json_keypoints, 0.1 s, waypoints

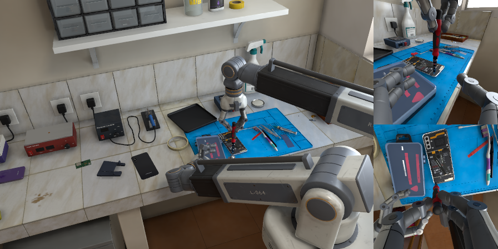R 571 183 142, 0 -1 -100, -13 -99 1, 6, tips 0 -13 145, 12 12 146, -12 9 146. L 530 244 66, 52 -83 -22, -85 -53 0, 69, tips 0 44 145, 12 -42 147, -12 -43 147. Camera -360 583 896, 79 -19 -59, -28 -96 -7
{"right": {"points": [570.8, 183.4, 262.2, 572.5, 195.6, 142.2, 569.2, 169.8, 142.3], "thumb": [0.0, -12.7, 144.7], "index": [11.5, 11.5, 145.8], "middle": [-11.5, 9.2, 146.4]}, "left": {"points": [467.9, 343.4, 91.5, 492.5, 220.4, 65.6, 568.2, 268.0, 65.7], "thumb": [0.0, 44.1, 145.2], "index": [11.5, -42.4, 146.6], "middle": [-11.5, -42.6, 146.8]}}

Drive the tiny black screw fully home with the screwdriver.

{"right": {"points": [571.9, 184.5, 260.9, 575.4, 192.7, 140.8, 566.9, 174.6, 141.0], "thumb": [0.0, -4.9, 142.0], "index": [11.5, 2.9, 142.1], "middle": [-11.5, 5.3, 145.2]}, "left": {"points": [468.4, 343.2, 90.2, 492.8, 220.0, 65.1, 568.8, 267.7, 65.2], "thumb": [0.0, 44.3, 145.2], "index": [11.5, -42.8, 146.6], "middle": [-11.5, -42.5, 146.7]}}
